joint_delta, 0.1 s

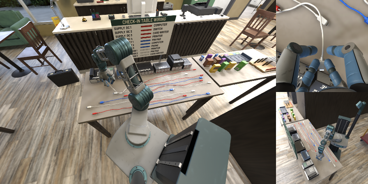R joints 60 -53 24 103 0 52 -43, 536 -194 88, 2 0 -100, 81 58 2, 30, tips 0 -28 158, 29 0 158, 0 21 159, -21 0 159. Torso joints 578. Base. Head -54 54. Camera -17 104 721, 35 -48 -81, -81 -59 0

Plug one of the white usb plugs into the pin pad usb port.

R538482520512509471618485t500500500i500500500m500488494r512500494 B500500500
